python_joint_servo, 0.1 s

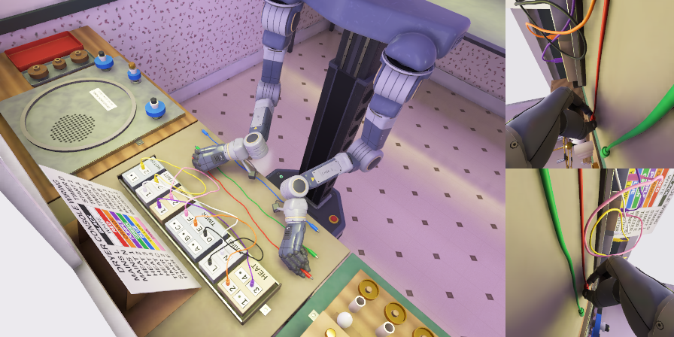R joints -17 5 -19 86 -63 -84 22, 450 -200 11, 2 -82 -57, 100 -1 5, 0, tips 14 39 124, 16 59 126, 7 44 65, -9 41 58, -21 41 53. L joints 11 2 -23 88 -60 -63 11, 480 321 11, 0 82 -57, -100 -4 -5, 0, tips 14 -39 124, 15 -59 127, 7 -44 65, -10 -41 57, -21 -40 52. Torso joints 575. Base. Camera 883 437 920, -47 -41 -78, -71 70 7
right.servo_j([-0.295, 0.089, -0.334, 1.495, -1.097, -1.465, 0.375])
right.gripper.move(0.000)
right.move_thumb(0.014, 0.039, 0.124)
right.move_index(0.016, 0.059, 0.126)
right.move_middle(0.007, 0.044, 0.065)
right.move_ring(-0.009, 0.041, 0.058)
right.move_little(-0.021, 0.041, 0.053)
left.servo_j([0.196, 0.037, -0.399, 1.544, -1.054, -1.106, 0.188])
left.gripper.move(0.000)
left.move_thumb(0.014, -0.039, 0.124)
left.move_index(0.015, -0.059, 0.127)
left.move_middle(0.007, -0.044, 0.065)
left.move_ring(-0.010, -0.041, 0.057)
left.move_little(-0.021, -0.040, 0.052)
torso.move(0.575)
base.move(0.000, 0.000, 0.000)

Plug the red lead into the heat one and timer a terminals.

right.servo_j([-0.295, 0.087, -0.333, 1.506, -1.089, -1.472, 0.363])
right.move_thumb(0.016, 0.051, 0.120)
right.move_index(0.019, 0.043, 0.121)
right.move_middle(0.007, 0.044, 0.063)
right.move_ring(-0.010, 0.042, 0.056)
right.move_little(-0.021, 0.041, 0.051)
left.servo_j([0.198, 0.036, -0.396, 1.552, -1.042, -1.111, 0.173])
left.move_thumb(0.016, -0.052, 0.119)
left.move_index(0.018, -0.041, 0.121)
left.move_middle(0.007, -0.045, 0.063)
left.move_little(-0.021, -0.041, 0.051)
base.move(0.000, 0.000, 0.001)
